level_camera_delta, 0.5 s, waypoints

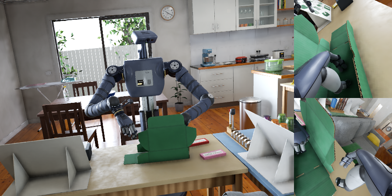R -132 494 1295, 12 99 4, 54 -3 -84, 35, tips 15 22 124, 24 72 125, 6 72 125, -10 40 67, -21 39 60. L 82 642 1365, 1 100 -1, 95 0 31, 31, tips 16 -21 124, 24 -68 125, 6 -65 124, -10 -41 57, -22 -41 52. Base. Camera 659, -2 21 98, 100 9 0

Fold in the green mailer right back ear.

R501504494500500500499t500500500i500500500m500500500r500500500l500500500 L502520502501500501485t500492499i499502500m500500500r499498499l500499499 B500500500
